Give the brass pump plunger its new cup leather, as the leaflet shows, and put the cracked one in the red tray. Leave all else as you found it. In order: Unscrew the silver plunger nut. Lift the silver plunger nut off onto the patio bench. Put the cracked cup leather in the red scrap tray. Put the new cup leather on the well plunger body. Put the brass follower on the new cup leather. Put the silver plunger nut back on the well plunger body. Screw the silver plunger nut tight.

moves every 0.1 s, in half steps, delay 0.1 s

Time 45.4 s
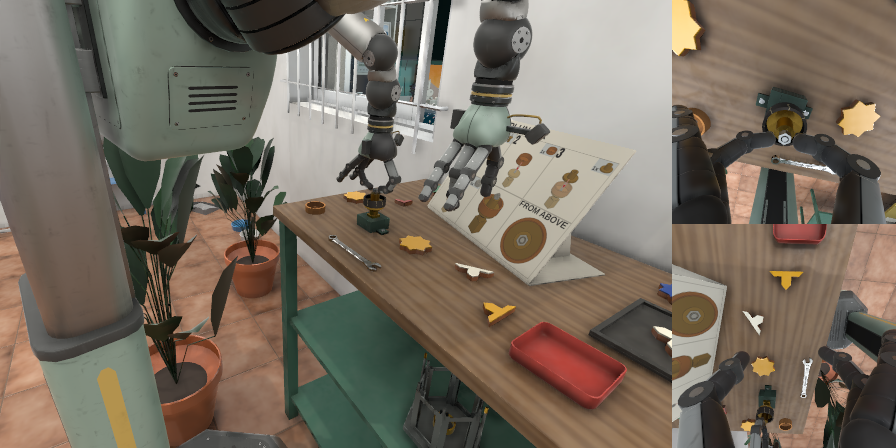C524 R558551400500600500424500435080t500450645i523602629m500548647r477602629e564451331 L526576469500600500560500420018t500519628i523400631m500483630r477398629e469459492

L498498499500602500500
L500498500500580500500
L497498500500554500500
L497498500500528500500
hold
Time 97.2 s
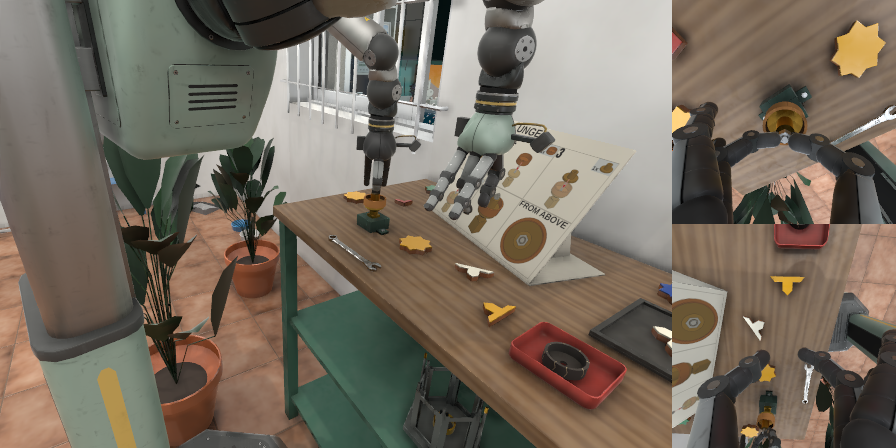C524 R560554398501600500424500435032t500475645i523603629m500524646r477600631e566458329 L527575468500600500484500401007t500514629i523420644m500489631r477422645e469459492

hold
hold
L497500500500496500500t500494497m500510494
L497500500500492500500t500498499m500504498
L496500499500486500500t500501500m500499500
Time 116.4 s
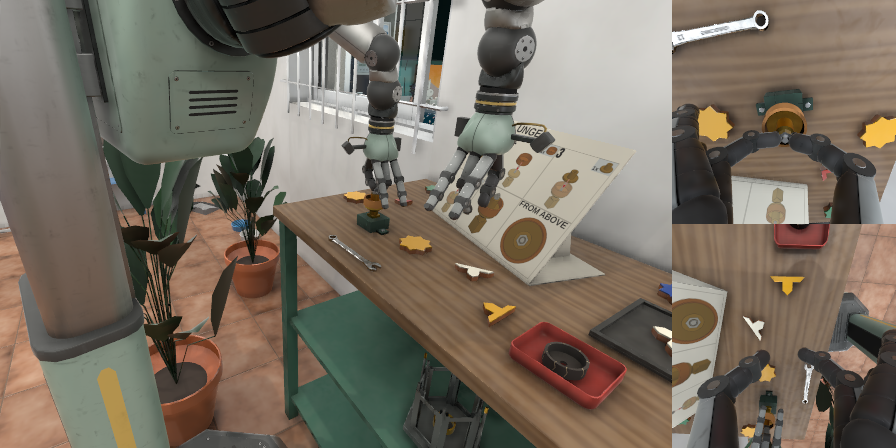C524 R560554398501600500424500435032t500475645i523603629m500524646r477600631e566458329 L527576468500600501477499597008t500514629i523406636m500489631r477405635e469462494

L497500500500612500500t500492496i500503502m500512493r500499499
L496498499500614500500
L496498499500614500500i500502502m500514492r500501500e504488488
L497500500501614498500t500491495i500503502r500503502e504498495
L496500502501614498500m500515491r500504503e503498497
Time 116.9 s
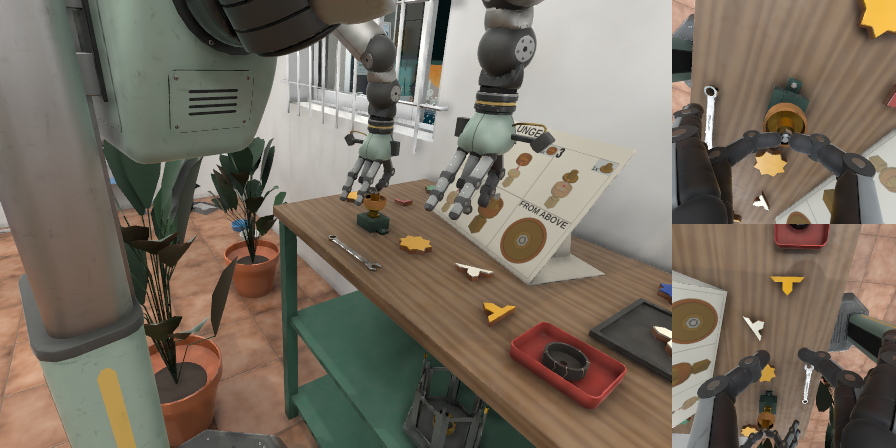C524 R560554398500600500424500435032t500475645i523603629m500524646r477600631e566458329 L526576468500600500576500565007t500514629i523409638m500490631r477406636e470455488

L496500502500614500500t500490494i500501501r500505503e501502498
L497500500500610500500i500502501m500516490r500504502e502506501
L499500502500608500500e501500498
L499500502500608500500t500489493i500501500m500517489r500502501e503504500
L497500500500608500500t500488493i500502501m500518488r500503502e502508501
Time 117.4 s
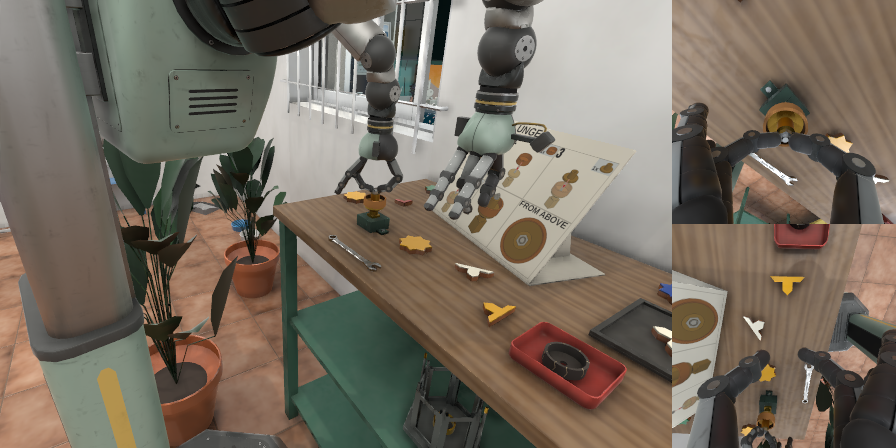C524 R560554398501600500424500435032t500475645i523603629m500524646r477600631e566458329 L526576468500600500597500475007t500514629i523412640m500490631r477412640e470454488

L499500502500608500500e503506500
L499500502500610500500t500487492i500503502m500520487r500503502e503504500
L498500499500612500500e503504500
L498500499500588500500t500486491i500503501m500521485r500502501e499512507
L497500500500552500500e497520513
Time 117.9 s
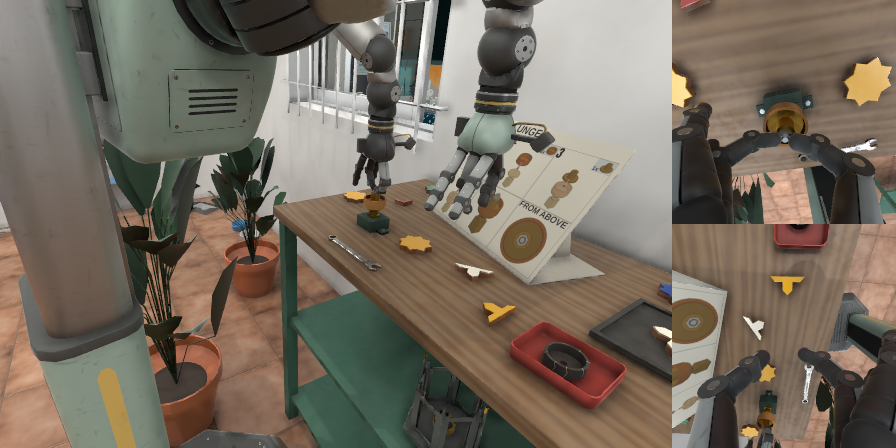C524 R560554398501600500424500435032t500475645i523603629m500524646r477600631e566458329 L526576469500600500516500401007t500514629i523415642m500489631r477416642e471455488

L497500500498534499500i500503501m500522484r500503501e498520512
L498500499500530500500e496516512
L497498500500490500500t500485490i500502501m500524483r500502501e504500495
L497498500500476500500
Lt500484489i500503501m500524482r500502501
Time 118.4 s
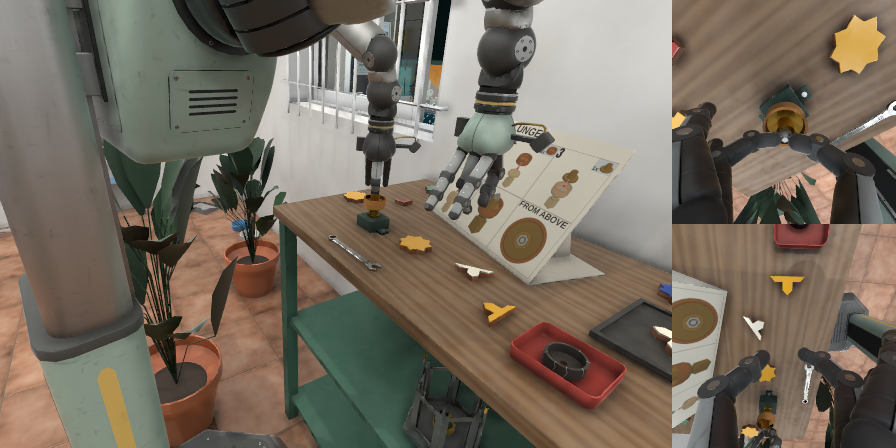C524 R560554398501600500424500435032t500475645i523603629m500524646r477600631e566458329 L526576469500600500489500401007t500514629i523419643m500489631r477419644e470457490

hold
hold
L497500500500498500500t500491494m500515491
L497498500500494500500t500499499i500499500m500502499r500499500e499514507
L497500500500494500500t500501500m500499500e498520512
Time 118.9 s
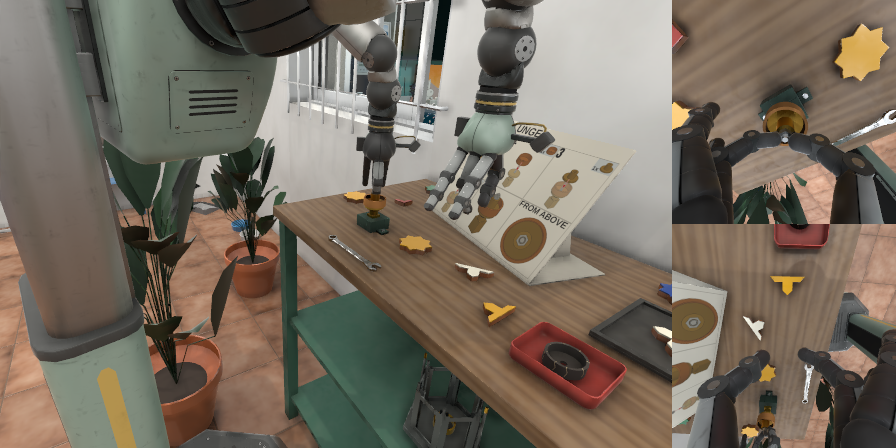C524 R560554398501600500424500435032t500475645i523603629m500524646r477600631e566458329 L526576469500600500494500400007t500514629i523422644m500489631r477421644e470457490

L497498500500494500500e498514509
L497490500501502498500t500502500m500498500e497502503
L497480500501508498500t500502500
L496468499500506500500t500505500i500492496m500495500r500493496
L496462499t500507500i500486492m500492500r500487492
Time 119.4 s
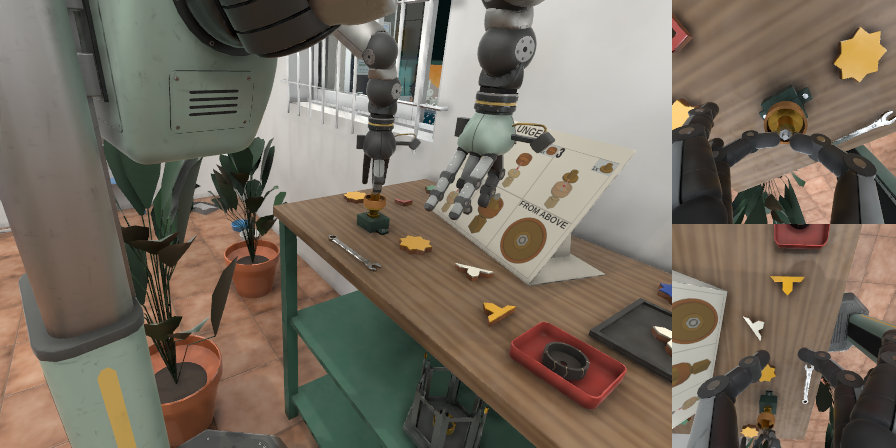C524 R560554398500600500424500435032t500475645i523603629m500524646r477600631e566458329 L527574469500600500494500400010t500515629i523421644m500488631r477420644e468458492

L496464499t500510501i500486492m500490500r500486492
L491468498t500509500i500488492m500490500r500487491
L471460495i500490493r500490492
L446452490i500492494r500493494
L428448488i500495496
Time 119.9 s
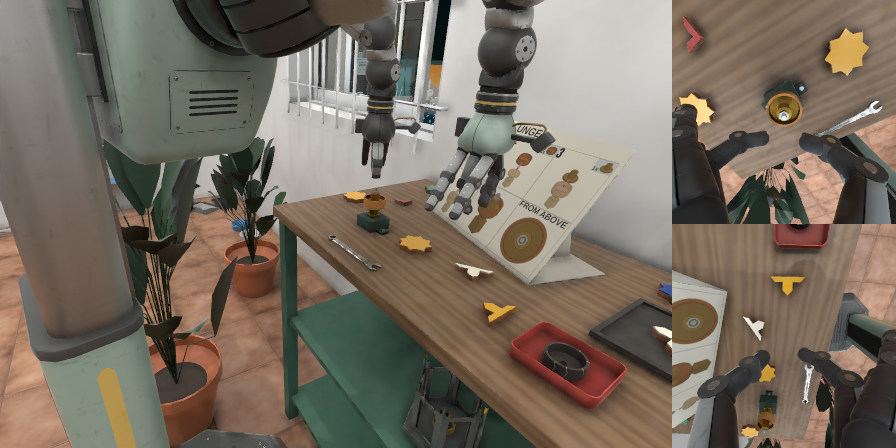C524 R560554398500600500424500435032t500475645i523603629m500524646r477600631e566458329 L524564468500600500494500400032t500526629i523403633m500476631r477402633e464451493

L422446486
L430452487r500499499
L446464490
L462476493
L475484495
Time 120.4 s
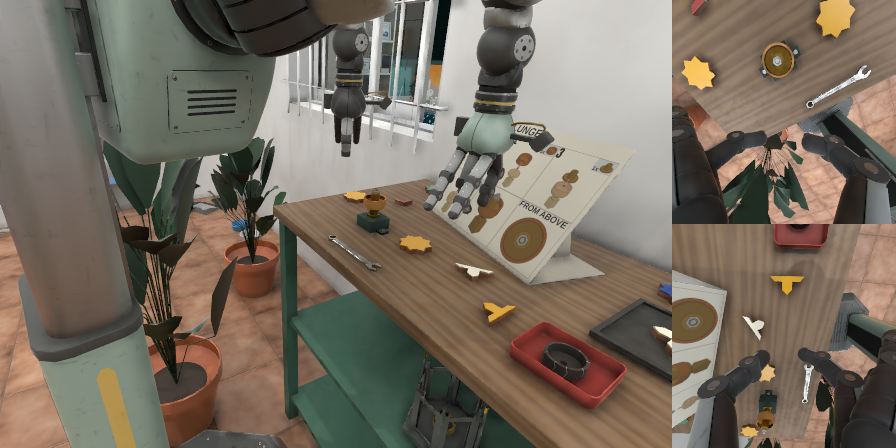C524 R560554398501600500424500435032t500475645i523603629m500524646r477600631e566458329 L506551465500600501494501400036t500528629i523398630m500474631r477398630e450441498

L488492498
hold
hold
L496498499
hold
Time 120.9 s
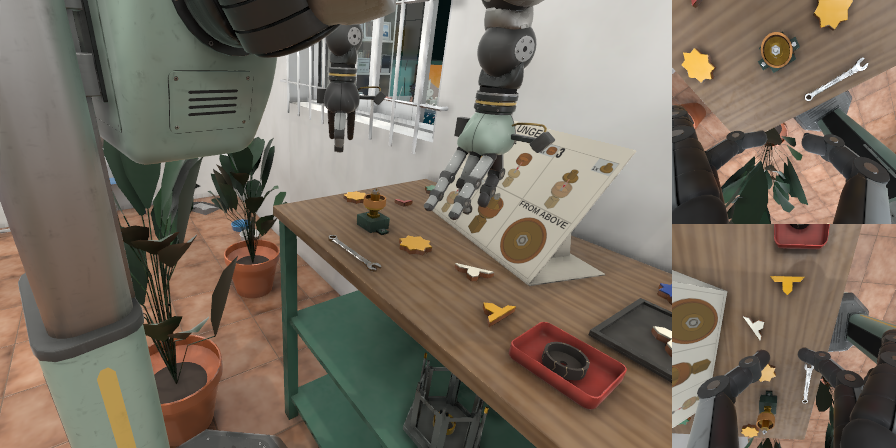C524 R560554398500600500424500435032t500475645i523603629m500524646r477600631e566458329 L503549465500600500494500400036t500528629i523398630m500474631r477398629e447440499

hold
hold
hold
hold
hold
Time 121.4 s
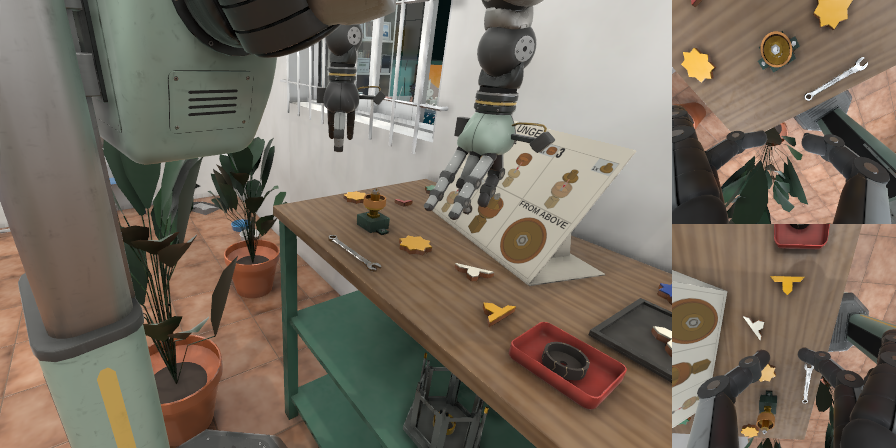C524 R560554398501600500424500435032t500475645i523603629m500524646r477600631e566458329 L503549465500600500494500400036t500528629i523398630m500474631r477398629e447440499

done
